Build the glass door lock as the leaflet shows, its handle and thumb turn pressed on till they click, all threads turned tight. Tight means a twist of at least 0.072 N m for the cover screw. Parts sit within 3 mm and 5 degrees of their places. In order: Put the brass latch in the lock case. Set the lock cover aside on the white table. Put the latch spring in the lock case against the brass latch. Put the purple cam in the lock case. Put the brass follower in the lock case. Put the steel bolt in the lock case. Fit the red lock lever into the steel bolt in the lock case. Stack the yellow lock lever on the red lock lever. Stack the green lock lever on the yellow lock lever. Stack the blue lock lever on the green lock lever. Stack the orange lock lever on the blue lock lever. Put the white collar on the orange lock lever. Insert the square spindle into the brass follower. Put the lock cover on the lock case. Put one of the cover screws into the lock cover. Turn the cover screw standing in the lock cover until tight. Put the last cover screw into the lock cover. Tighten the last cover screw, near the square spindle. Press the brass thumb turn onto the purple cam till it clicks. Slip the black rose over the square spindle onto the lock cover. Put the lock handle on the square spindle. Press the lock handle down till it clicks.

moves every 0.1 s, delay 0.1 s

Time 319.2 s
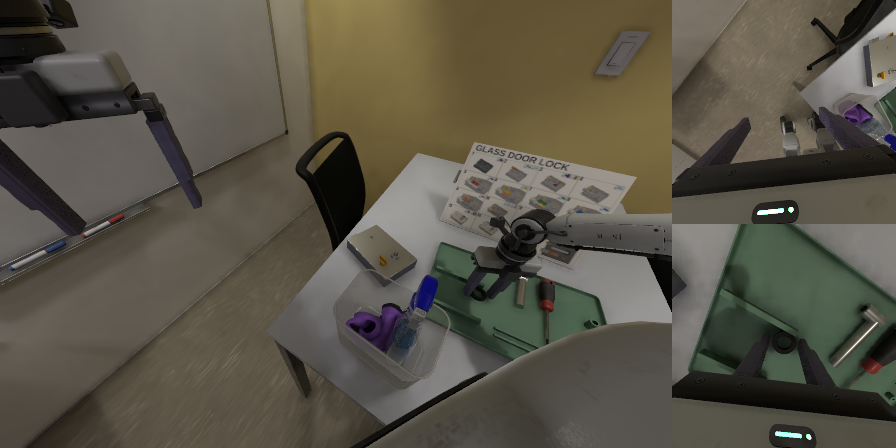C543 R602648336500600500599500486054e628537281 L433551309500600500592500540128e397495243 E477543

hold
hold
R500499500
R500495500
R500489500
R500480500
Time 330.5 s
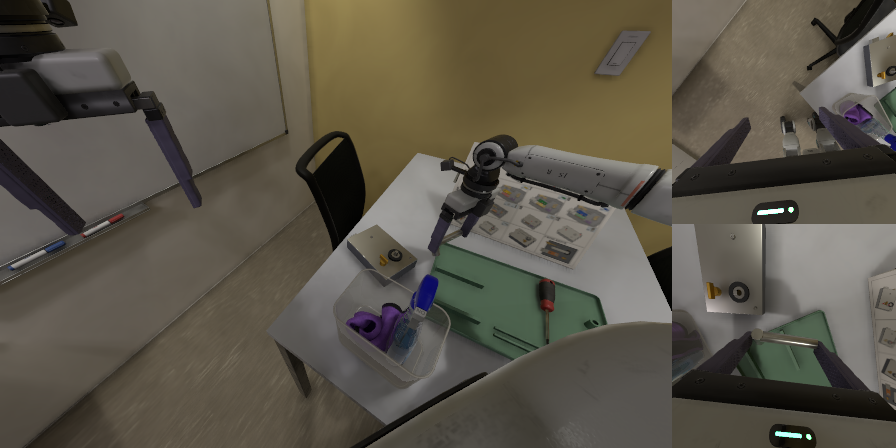C543 R577619361497600503583501556115e619543296 L433550309500600500592500540128e397494243 E477543

R463502515510458513500
R463502514509458514500e494501508
R463502513507458515500e488506514
R463502512505457515500e480511522
R465503510502458515500
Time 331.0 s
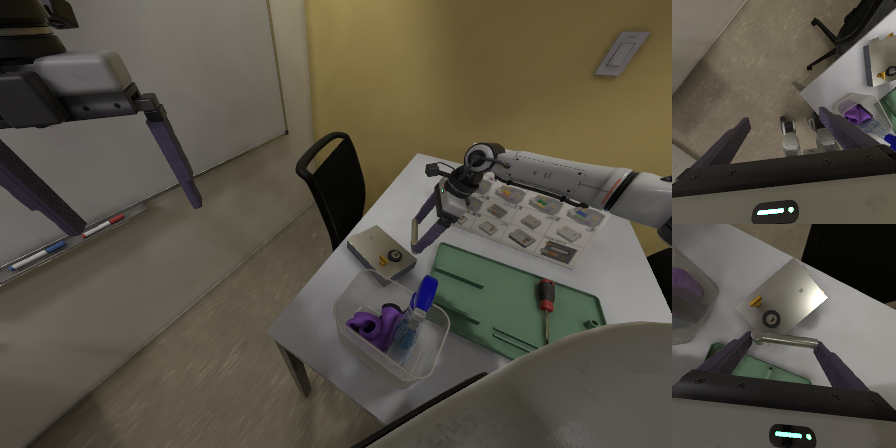C543 R557621369468594504517501598115e616545300 L433551309500600500592500540128e397495243 E477543

R467501509500460514500
R470502507498464513500
R476505505498470510500
R482507503498476508500
R489508501499485504500
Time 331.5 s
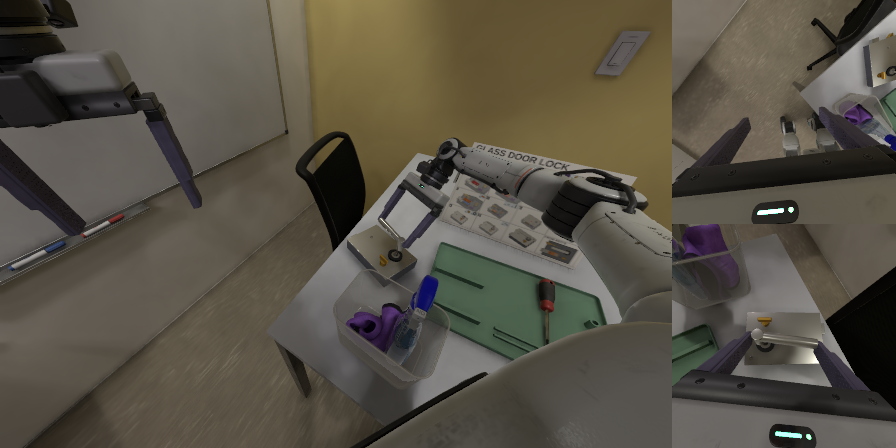C543 R541623372452584474452500588115e593554316 L433551309500600500592500540128e397495243 E477543

R495508500499493501500
hold
hold
R501500501
hold
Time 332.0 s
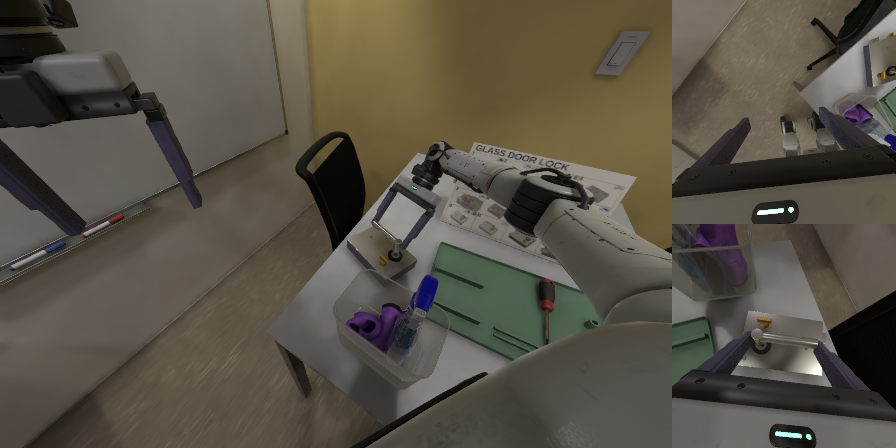C543 R538625372453582468444500583115e581556321 L433551309500600500592500540128e397495243 E477543

hold
hold
R501500500500500501500
R502501501
R502503501
R501504501
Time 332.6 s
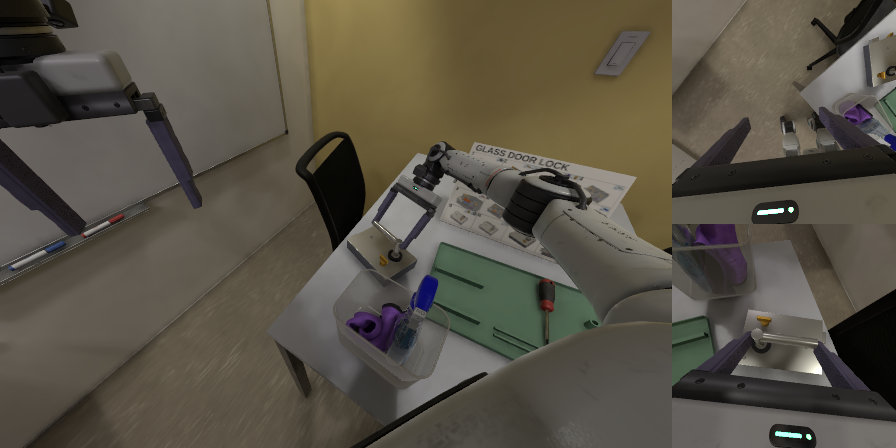C543 R539626373452582468444500583115e581556321 L433551309500600500592500540128e397495243 E477543

R500505500
R500506500
R500506500
R500505500
R500505500
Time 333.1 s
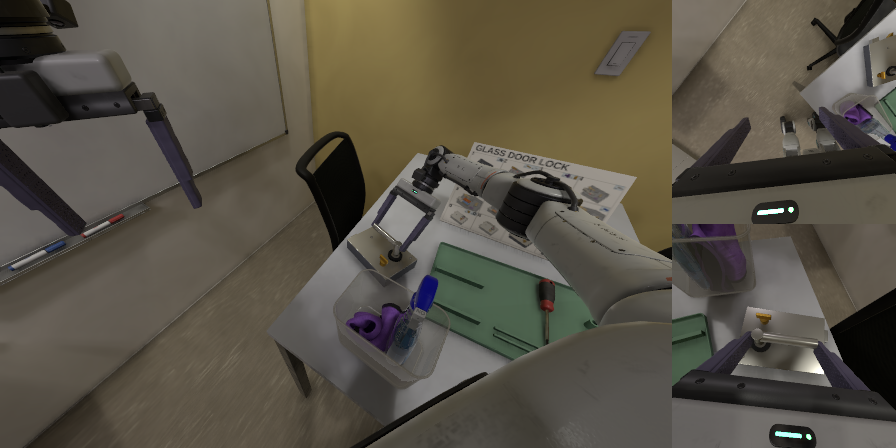C543 R539629373452582468444500583115e579557322 L433551309500600500592500540128e397495243 E477543

R500505500
R500505500
R500504500
hold
hold
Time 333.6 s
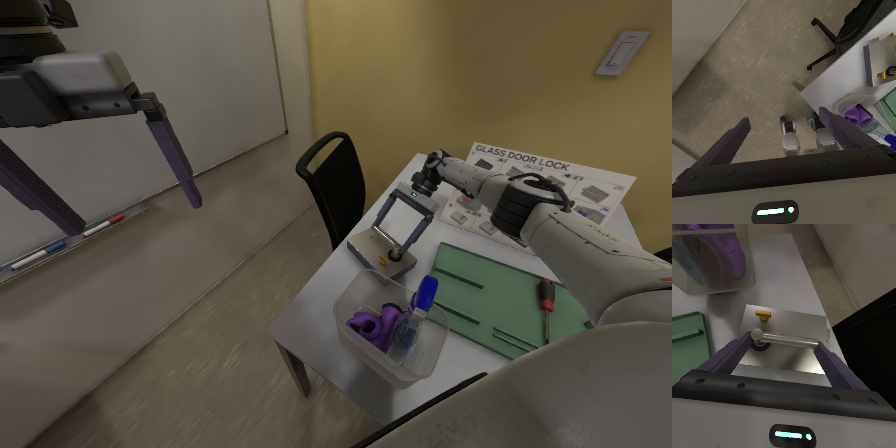C543 R539631373452582467444500583115e577558322 L433551309500600500592500540128e397495243 E477543

R500501500500500500514
hold
hold
hold
hold
hold
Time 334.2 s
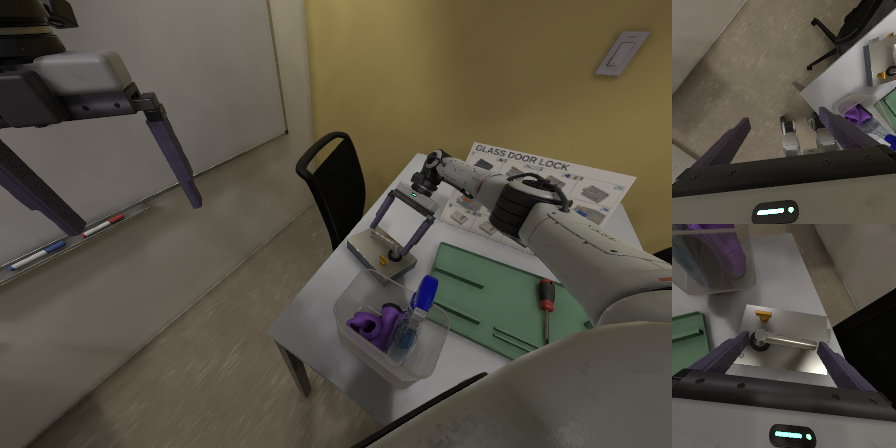C543 R539631373452582467444500583128e576558322 L433551309500600500592500540128e397495243 E477543

R501498501
R502495501
R503490502
R505484504
R506483502502500498460
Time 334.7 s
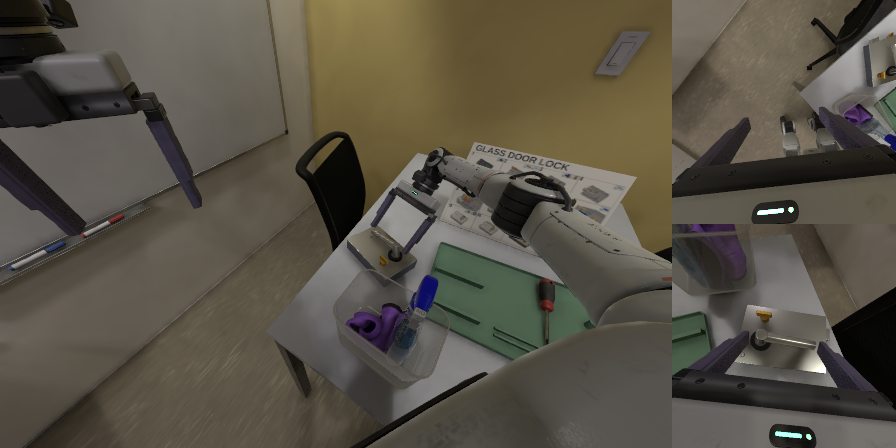C543 R540629373452582467444500583128e577557322 L433551309500600500592500540128e397495243 E477543

R505487497505500493460
R505490494507500490460
R504491492508500487500
R503494488510500483500
R502495485513500481460
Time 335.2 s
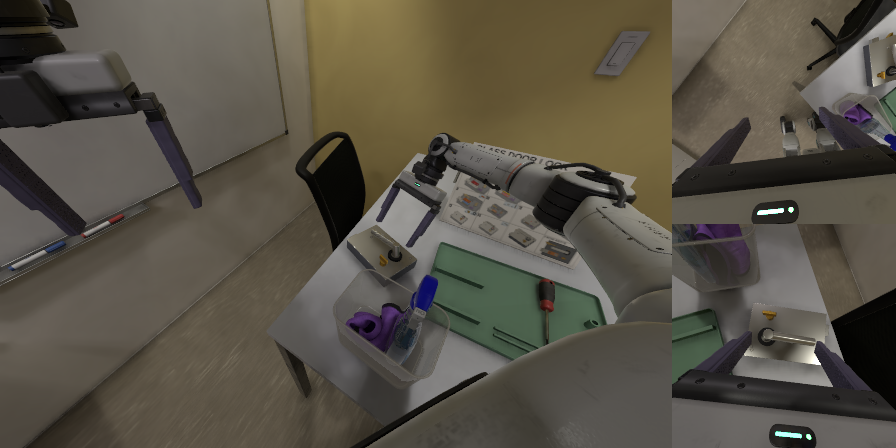C543 R543622372465590476444500583107e592552318 L433551309500600500592500540128e397495243 E477543

R502496484513500481460
R502499486512500482460
R501503489510500485460
R501505494505500491460
R501506497501500497460
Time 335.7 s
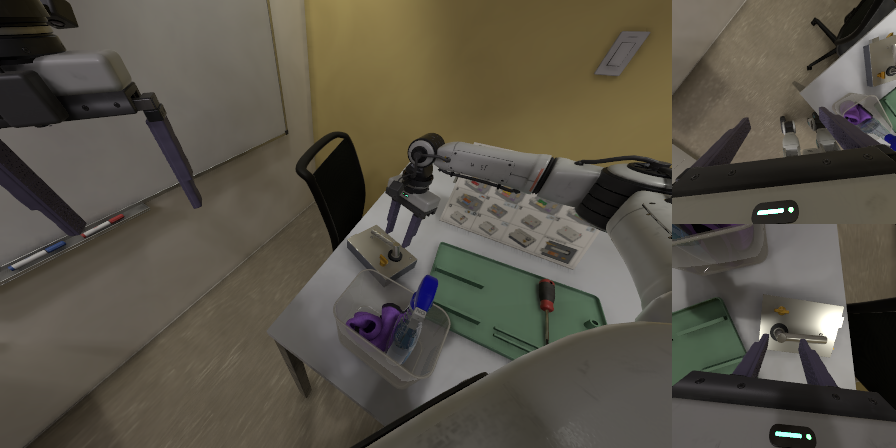C543 R544621365497600499444499583048e600546314 L433551309500600500592500540128e397495243 E477543

R500505499499499500472
hold
R499500500500500500500
hold
hold
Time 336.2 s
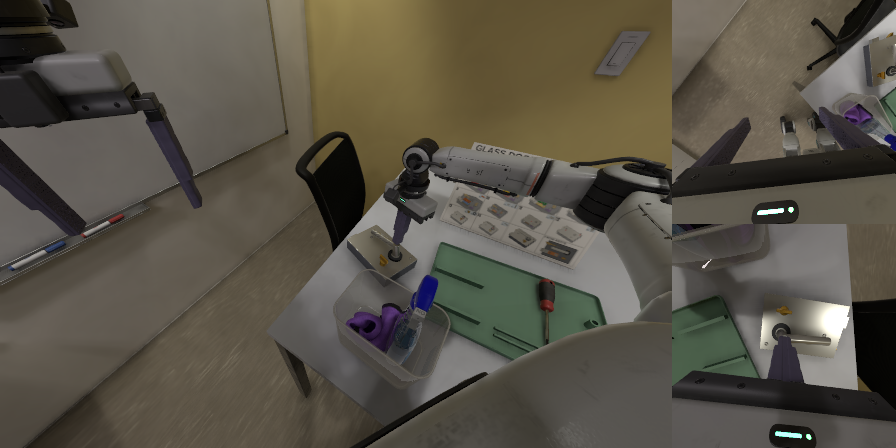C543 R544623364500600500444500583000e600547314 L433551309500600500592500540128e397495243 E477543

hold
R500502500
R501505500
R502506499
R502506498
R502506497
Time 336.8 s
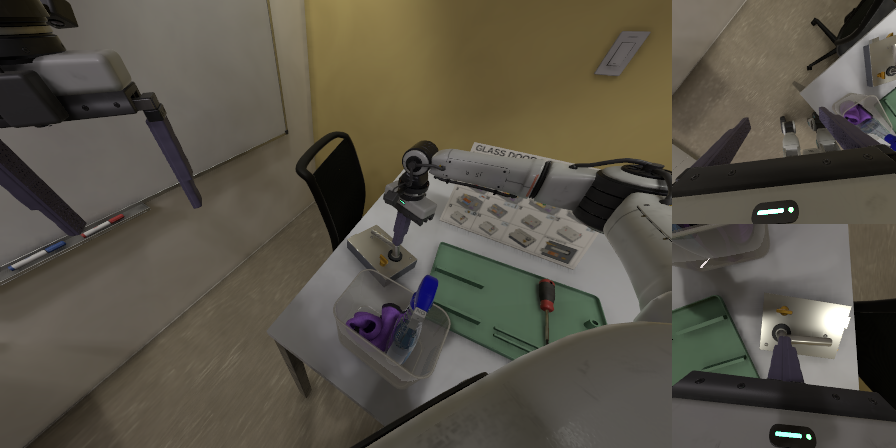C543 R544625364500600500444500583000e600547314 L433551309500600500592500540128e397495243 E477543

R502506497
R502506498
R501506498
hold
hold
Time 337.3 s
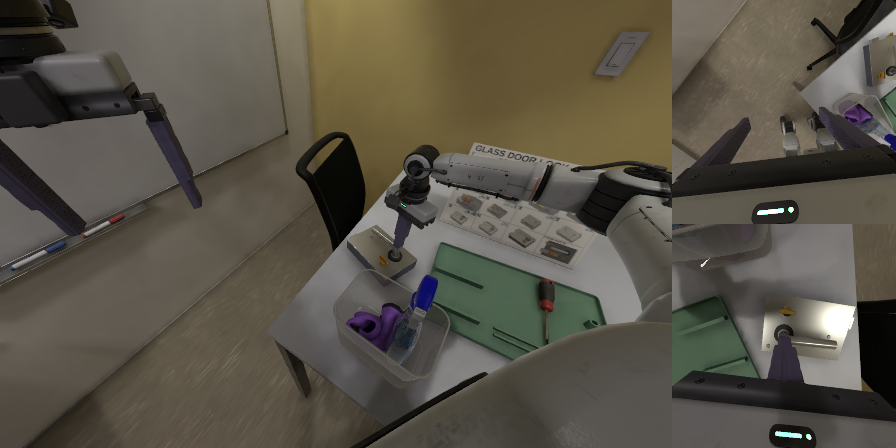C543 R545626363500600500444500583000e601548313 L433551309500600500592500540128e397495244 E477543

hold
R500505500
R500506500
R500508500
R500510500
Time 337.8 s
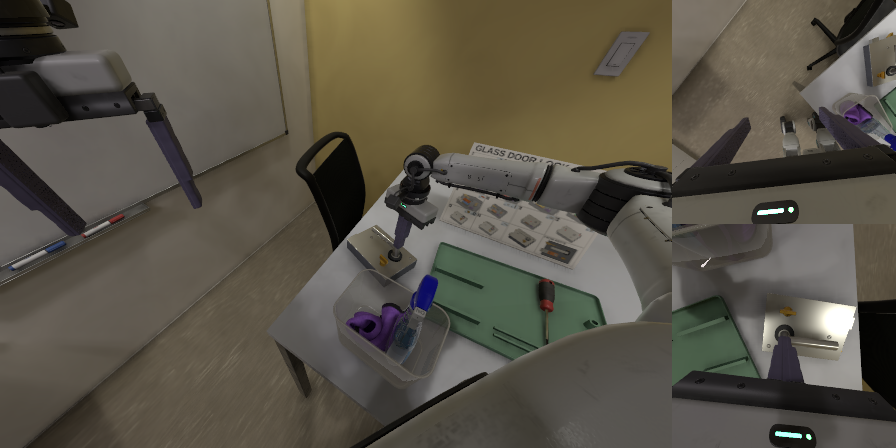C543 R545626363500600500444500583000e601548313 L433551309500600500592500540128e397495244 E477543

R500513500
R500515500
R500517500
hold
R500517501
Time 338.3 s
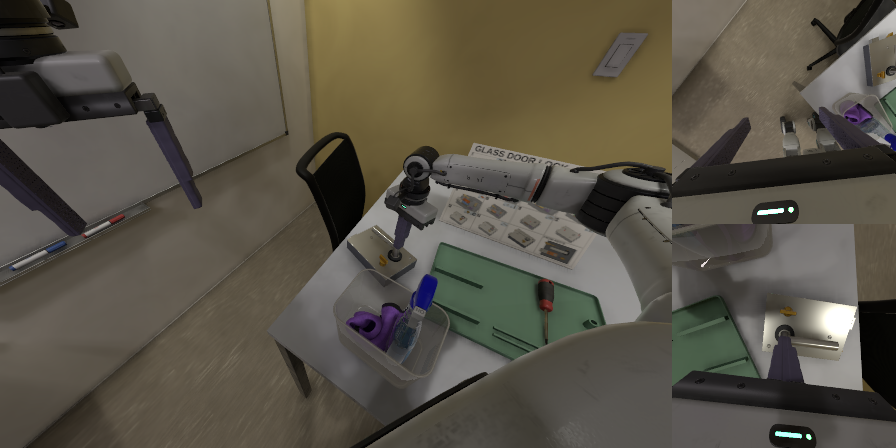C543 R545627364500600500444500583000e600548314 L433551309500600500592500540128e397495244 E477543

hold
hold
R500512501
R500506500500501501500
R502497497500503501500
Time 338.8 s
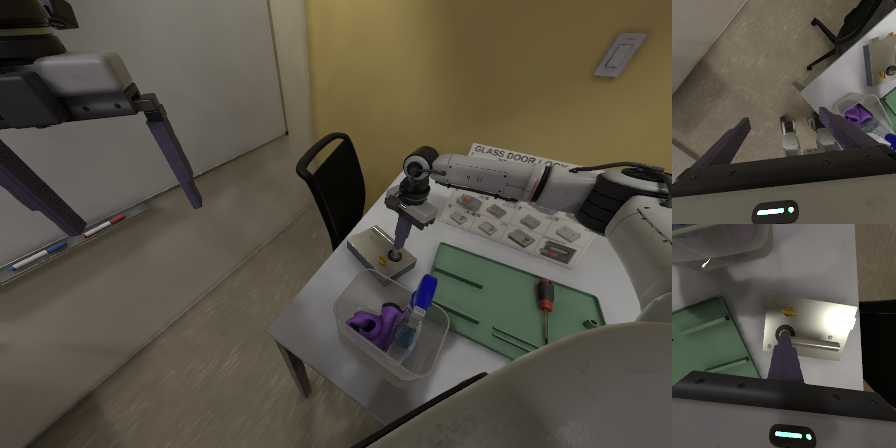C543 R546626363501600500444500583000e600548314 L433551309500600500592500540128e397495244 E477543

R506489490500506500522
R515488477501512500500
R523496465501519500500
R529505456500524501500
R532509452499526501500
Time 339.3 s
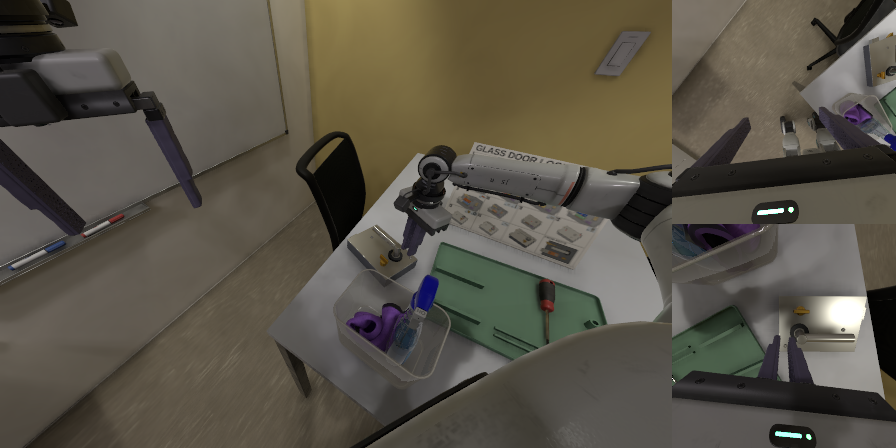C543 R552623353501600501460500592022e610546306 L433550309500600500592500540128e397495244 E477543

R533510450499527500500
R533510449499528500500
R533510449499528500500
R532511450499527500500
R531512452499526500500e517482455
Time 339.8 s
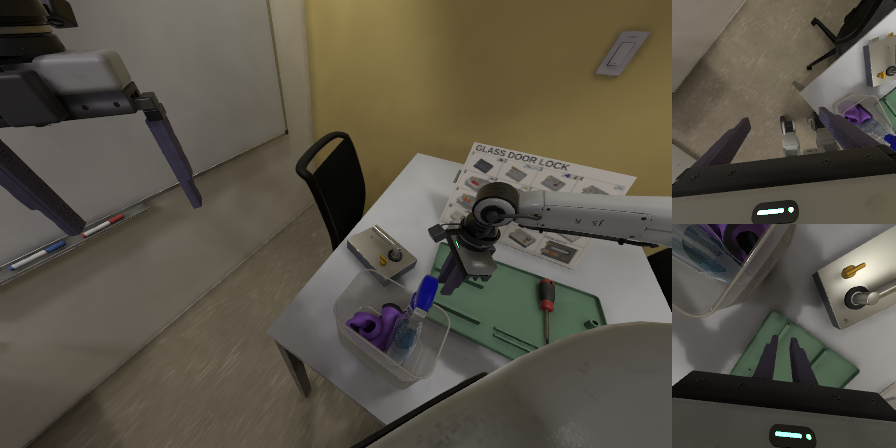C543 R570628326500600501510499599022e627538283 L433551309500600500592500540128e397495243 E477543

R529513455499524500500e512484457
R522515466500519500500e507487469
R515518477499513500500e503494484
R507517489499506500500e500498499
R503513497e499502505
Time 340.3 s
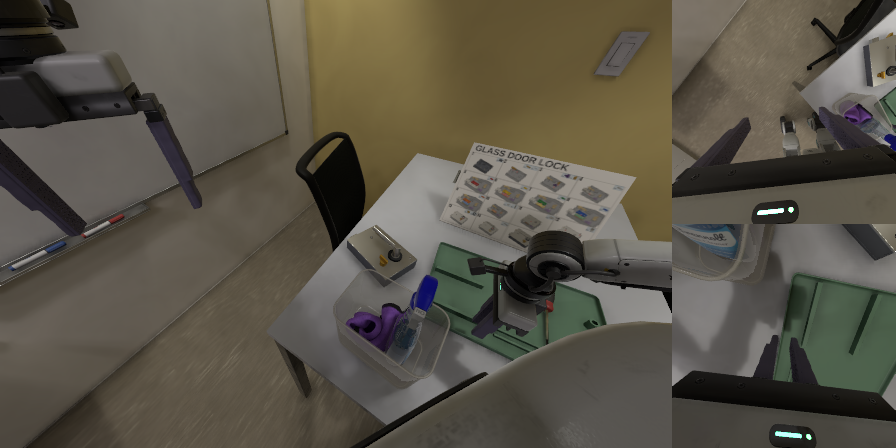C543 R583636306500600500547500588022e633531264 L433551309500600500592500540128e397495244 E477543

Re500502503
hold
hold
hold
R500501501
hold
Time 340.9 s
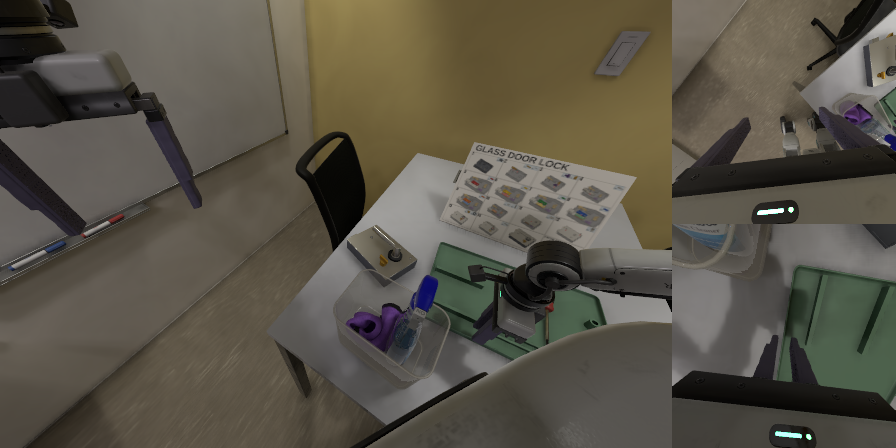C543 R584639305500600500548500588022e633531265 L433551309500600500592500540128e397495243 E477543

R500500501
hold
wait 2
R499503499
R499506498500501500500
R499510497
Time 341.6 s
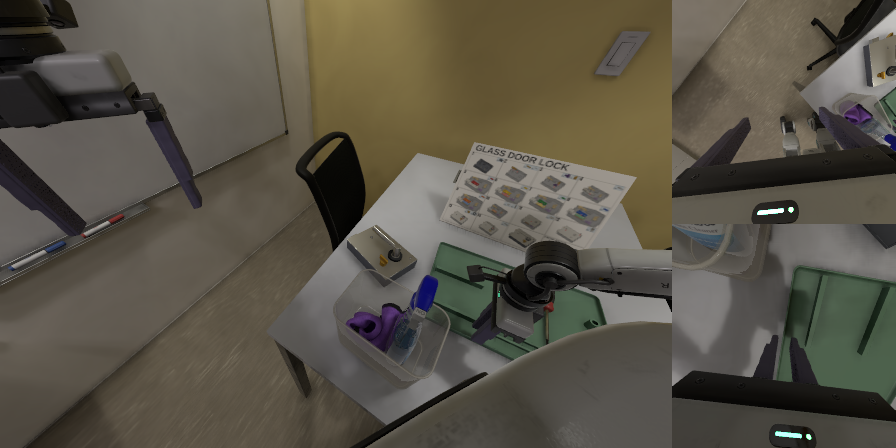C543 R584640305500600500548500587022e633531266 L433551309500600500592500540128e397495243 E477543

R500512498501501500500
R500513498
R499512500
R500509500
R500506500
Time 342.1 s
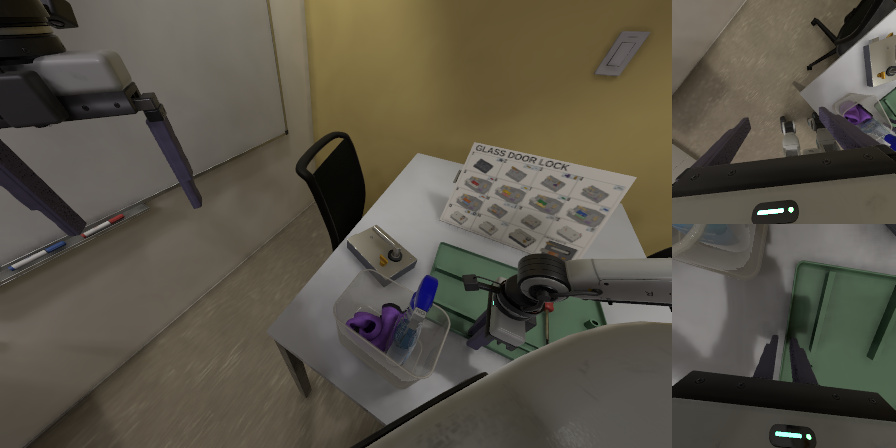C543 R583647304500600501550499587022e632533269 L433551309500600500592500540128e397495243 E477543

R500503500
hold
hold
R500500500500500500478
hold
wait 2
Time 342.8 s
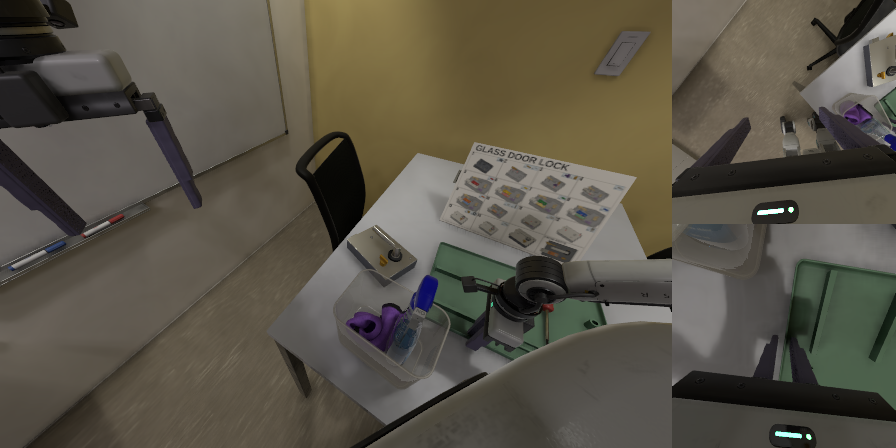C543 R583648304500600501550499587021e632534270 L433551309500600500592500540128e397495243 E477543

hold
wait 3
R501500500
R503500500
R506500501500500500500
R509500501500499500500
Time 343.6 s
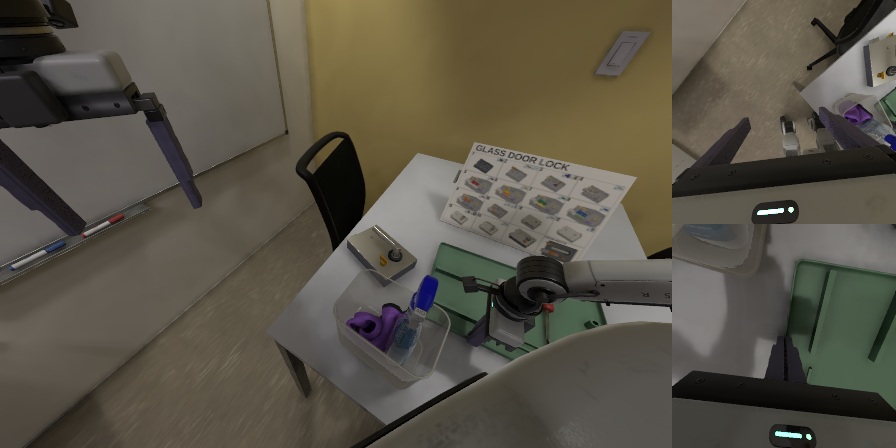C543 R584648304500600501549500587003e632533270 L433551309500600500592500540128e397495243 E477543

R512500502
R514500503500498500500
R516500503500497500500
R516500503
R515500503501498499500
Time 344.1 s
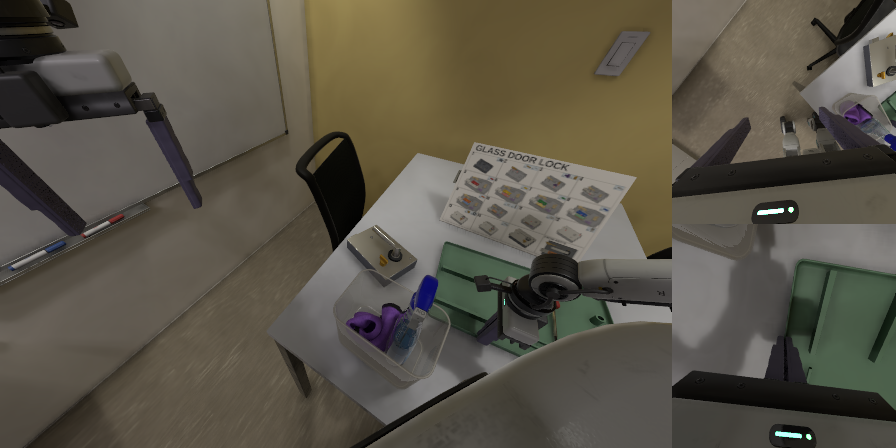C543 R591648305500600500546500589003e633531267 L433551309500600500592500540128e397495243 E477543

R514500502501498499500
R512500502500498500500
R510500501500498500500
R507500501
R505500501
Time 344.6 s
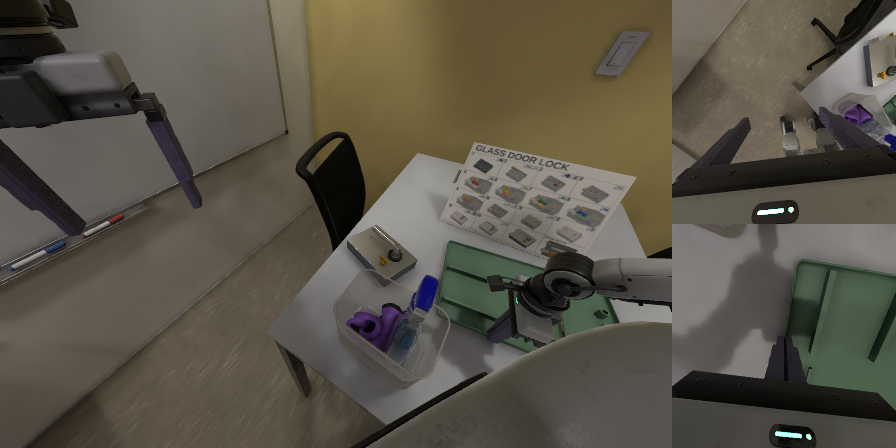C543 R597648306500600500542500591003e633529264 L433551309500600500592500540128e397495243 E477543

hold
R501500500
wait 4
R500500499
hold
hold
R500500499500500500513
hold
hold
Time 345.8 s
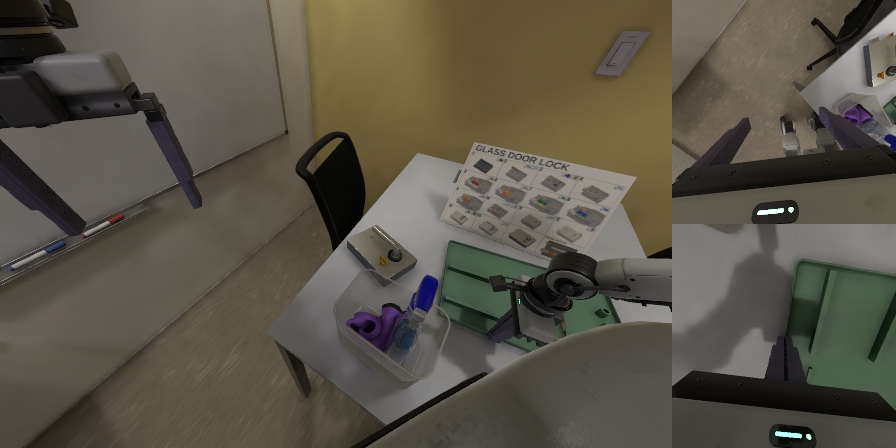C543 R598648306500600500542500591003e633529264 L433551309500600500592500540128e397495243 E477543

hold
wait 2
R500498500
R500495500
R500489500
R500482500
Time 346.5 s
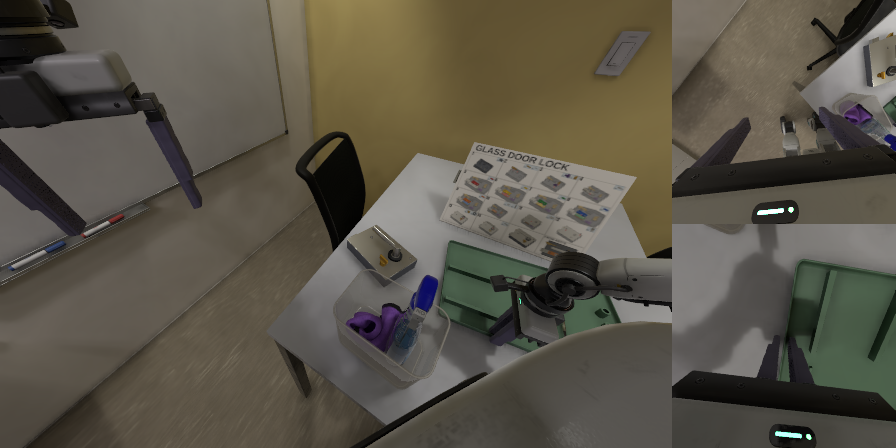C543 R598647306500600500542500591016e633528263 L433551309500600500592500540128e397495243 E477543

R500475500500500500524e501493483
R500469500e501495478
R500466500
R500466500
R500471500
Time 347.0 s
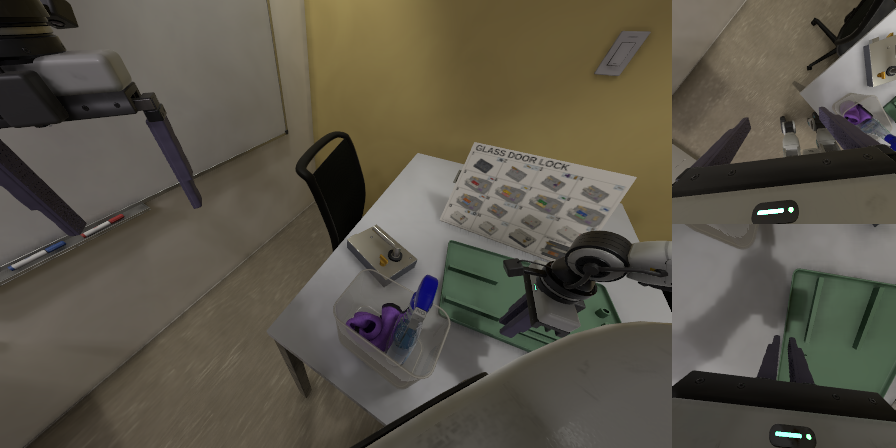C543 R598632306500600501542499591016e634524253 L433551309500600500592500540128e397495243 E477543

R500479500
R500489500
R500496500
hold
R500500500
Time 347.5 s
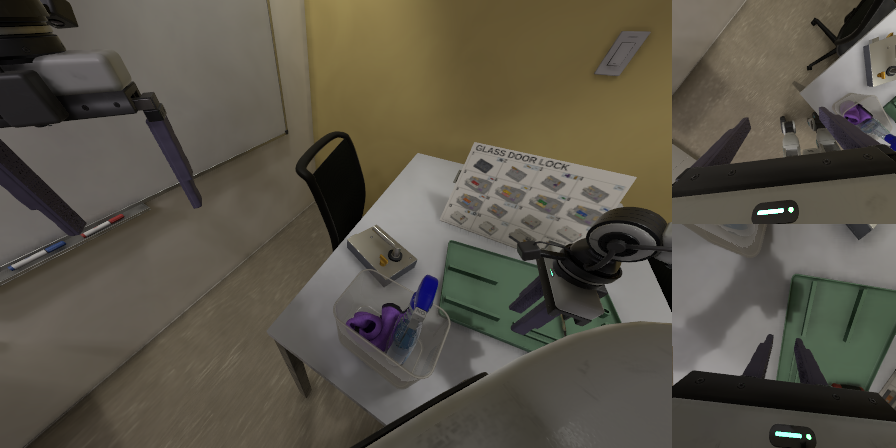C543 R598623306500600501542500591040e633522248 L433551309500600500592500540128e397495243 E477543

hold
hold
hold
hold
hold
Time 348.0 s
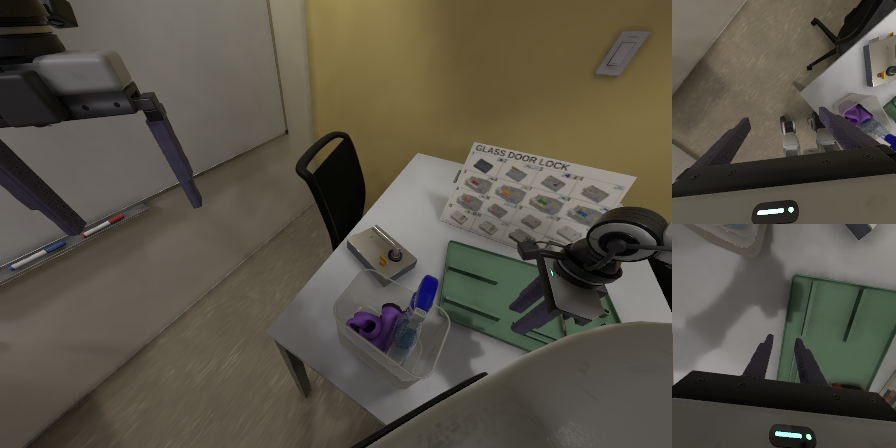C543 R598623306500600500542500591040e633522248 L433551309500600500592500540128e397495243 E477543

hold
hold
hold
hold
hold
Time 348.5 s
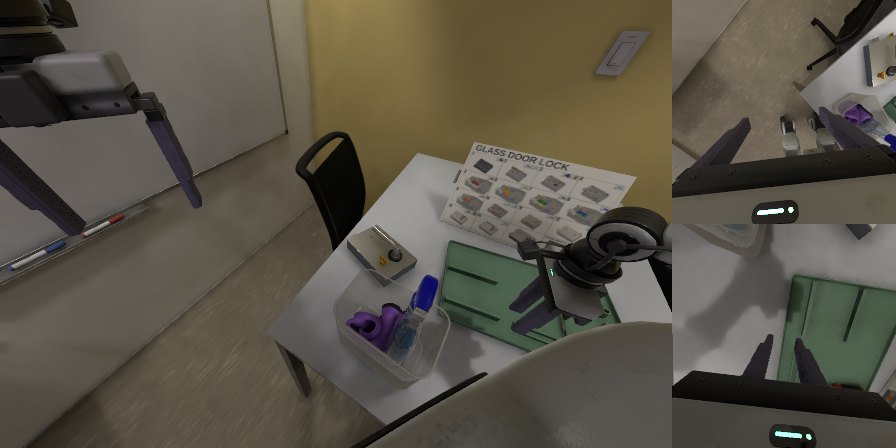C543 R598623306500600500542500591040e633522248 L433551309500600500592500540128e397495243 E477543

done
